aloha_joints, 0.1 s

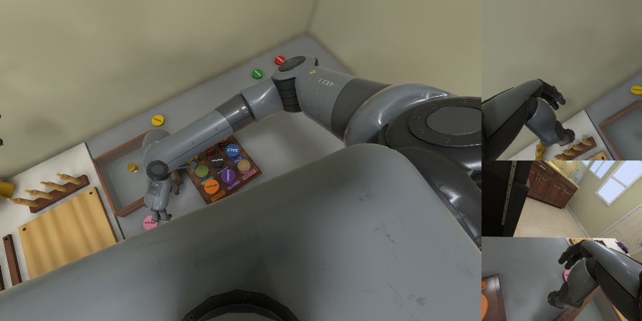R joints 57 19 -89 98 88 -53 -59, 286 139 99, -1 1 -100, -76 66 2, 59, tips 17 9 123, 27 85 124, 6 84 125, -13 40 67. L joints 73 111 -82 113 -99 43 -141, 514 383 370, 1 -1 -100, -98 -19 -1, 53, tips 17 -12 124, 27 -81 125, 6 -81 125, -13 -41 66. Torso joints 881. Base. Head -23 69. Camera 102 -22 750, 33 -14 -93, -39 -92 0
[1.267, 1.941, -1.437, 1.971, -1.725, 0.752, -2.456, 0.55, 0.017, -0.012, 0.124, 0.027, -0.081, 0.125, 0.006, -0.081, 0.125, -0.013, -0.041, 0.066, 0.990, 0.325, -1.552, 1.707, 1.541, -0.921, -1.025, 0.62, 0.017, 0.009, 0.123, 0.027, 0.085, 0.124, 0.006, 0.084, 0.125, -0.013, 0.040, 0.067, 0.881, 0.000, 0.000, 0.000, -0.401, 1.200]

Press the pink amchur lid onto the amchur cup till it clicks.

[1.267, 1.941, -1.438, 1.971, -1.725, 0.751, -2.456, 0.55, 0.016, -0.012, 0.124, 0.027, -0.081, 0.125, 0.006, -0.081, 0.125, -0.013, -0.041, 0.066, 0.984, 0.179, -1.552, 1.586, 1.475, -0.876, -0.912, 0.62, 0.017, 0.009, 0.123, 0.027, 0.085, 0.125, 0.006, 0.084, 0.125, -0.013, 0.041, 0.066, 0.881, 0.000, 0.000, 0.000, -0.401, 1.200]
